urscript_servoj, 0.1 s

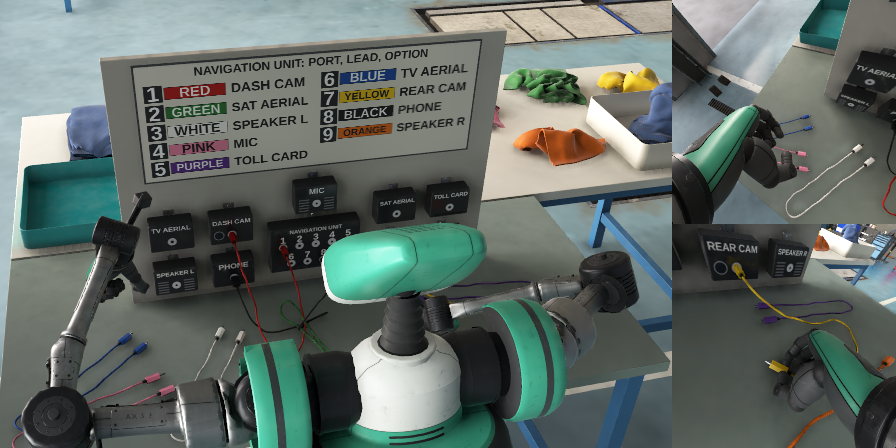R joints 100 61 -119 129 -153 77 -38, 480 -210 1, 29 24 -93, 65 -76 1, 1, tips 18 34 107, 18 57 108, 7 44 66, -9 40 59, -21 40 53. L joints 137 92 -103 117 -99 89 -98, 459 397 247, 11 -41 -91, -61 -74 26, 12, tips 17 -28 107, 17 -66 108, 6 -44 75, -10 -40 66, -22 -39 59. Torso joints 204. Base. Camera -829 367 1272, 79 -23 -57, -25 -97 3
servoj([1.7520, 1.0656, -2.0726, 2.2557, -2.6659, 1.3477, -0.6599]) # right
rq_move(252) # right
set_thumb([0.018, 0.034, 0.107]) # right
set_index([0.018, 0.057, 0.108]) # right
set_middle([0.007, 0.044, 0.066]) # right
set_ring([-0.009, 0.040, 0.059]) # right
set_little([-0.021, 0.040, 0.053]) # right
servoj([2.3866, 1.6134, -1.8062, 2.0368, -1.7220, 1.5617, -1.7040]) # left
rq_move(223) # left
set_thumb([0.017, -0.028, 0.107]) # left
set_index([0.017, -0.066, 0.108]) # left
set_middle([0.006, -0.044, 0.075]) # left
set_ring([-0.010, -0.040, 0.066]) # left
set_little([-0.022, -0.039, 0.059]) # left
set_torso([0.204])
set_base([0.000, 0.000, 0.0000])

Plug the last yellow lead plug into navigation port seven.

servoj([1.7980, 1.0980, -2.0390, 2.2999, -2.6062, 1.3785, -0.7046]) # right
rq_move(255) # right
set_thumb([0.018, 0.043, 0.102]) # right
set_index([0.020, 0.047, 0.103]) # right
set_middle([0.007, 0.044, 0.063]) # right
set_ring([-0.010, 0.041, 0.057]) # right
set_little([-0.021, 0.041, 0.051]) # right
servoj([2.3870, 1.6146, -1.8057, 2.0379, -1.7219, 1.5623, -1.7042]) # left
rq_move(224) # left
set_thumb([0.017, -0.028, 0.106]) # left
set_index([0.017, -0.067, 0.107]) # left
set_middle([0.006, -0.043, 0.075]) # left
set_ring([-0.010, -0.041, 0.066]) # left
set_little([-0.021, -0.039, 0.059]) # left
